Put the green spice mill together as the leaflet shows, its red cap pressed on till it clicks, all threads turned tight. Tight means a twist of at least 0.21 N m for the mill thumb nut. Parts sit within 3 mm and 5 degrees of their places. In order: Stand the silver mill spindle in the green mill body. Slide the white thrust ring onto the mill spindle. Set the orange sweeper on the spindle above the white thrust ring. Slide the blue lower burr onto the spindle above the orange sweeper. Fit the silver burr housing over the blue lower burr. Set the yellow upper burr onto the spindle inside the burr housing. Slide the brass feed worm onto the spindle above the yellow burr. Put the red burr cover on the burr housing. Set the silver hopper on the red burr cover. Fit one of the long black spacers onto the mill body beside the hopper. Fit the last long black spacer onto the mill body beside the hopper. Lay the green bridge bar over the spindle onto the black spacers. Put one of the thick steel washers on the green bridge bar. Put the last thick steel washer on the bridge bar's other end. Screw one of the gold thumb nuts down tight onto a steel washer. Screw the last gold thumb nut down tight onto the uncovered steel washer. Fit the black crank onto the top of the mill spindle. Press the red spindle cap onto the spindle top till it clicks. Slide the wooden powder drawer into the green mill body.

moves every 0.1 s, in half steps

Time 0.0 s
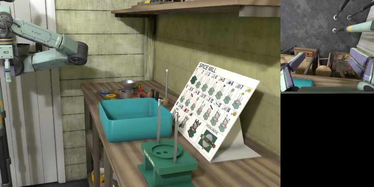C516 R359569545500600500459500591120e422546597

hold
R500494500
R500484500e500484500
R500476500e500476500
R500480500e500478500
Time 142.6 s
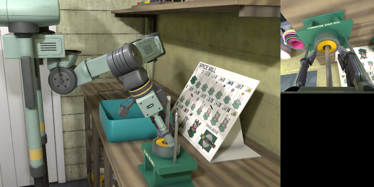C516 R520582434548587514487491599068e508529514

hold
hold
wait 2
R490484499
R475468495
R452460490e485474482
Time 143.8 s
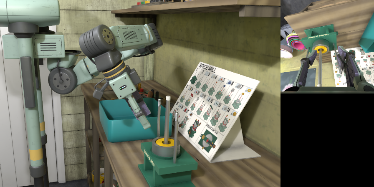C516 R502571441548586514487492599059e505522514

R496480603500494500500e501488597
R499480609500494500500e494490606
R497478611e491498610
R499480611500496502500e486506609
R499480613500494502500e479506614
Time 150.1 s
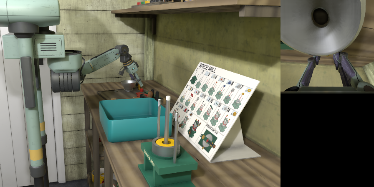C516 R496603691544587523454500589038e410577614

hold
hold
hold
hold
hold
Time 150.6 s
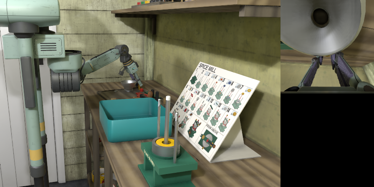C516 R496603691544587523454500589021e410577614

hold
hold
hold
hold
R500480500
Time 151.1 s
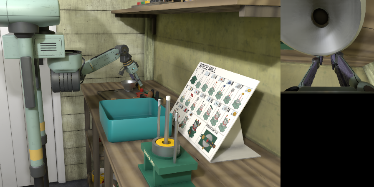C516 R496603691544587523454500589021e410577614

R500458500
R500426500
R501410496
R501412480e501454504
R503438459500502500500e482470498
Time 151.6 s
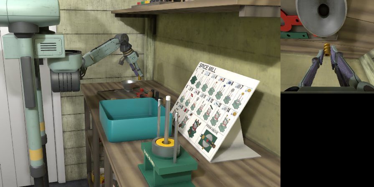C516 R496586690544587523454500589020e412568615

R507456430e467492494
R508472408500504500500e460512491
R510478392500506500500e460514491
R511478388498506500500e464510491
R511478389496506501500e475502493
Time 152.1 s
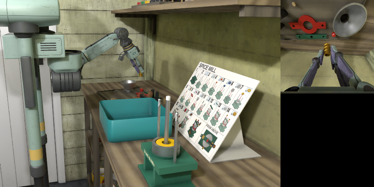C516 R498577666545586523457499590020e402568613

R511478388e481502494
R511478388498506500500e481500494
R511480388e485498496
R511480388498506500500e494498499
R511480386498506500500e498494500
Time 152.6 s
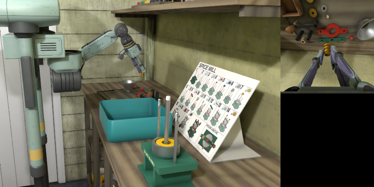C516 R501571636546586521460499592020e398568612

R511480388498506500500e502484502
R511478388
R511480386498504500500
R511480389498506500500
R511480388498506500500
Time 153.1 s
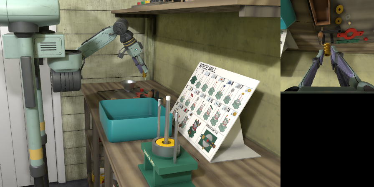C516 R503566607546587519464499593020e401563613

R511480388498506500500e529462508
R511482388498506500500e537450505
R511480388498506500500e543450506
R513480385e557446504
R511480388498504500500e561440500
